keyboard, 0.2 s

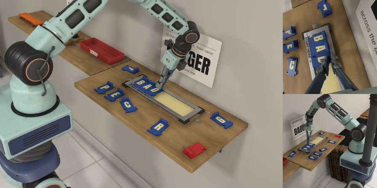R 126 712 1131, -29 94 16, 71 10 69, 9. Base. Camera 752, 3 56 83, 100 -6 0

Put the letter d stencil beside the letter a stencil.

> a1 s1 i2 l2 x9
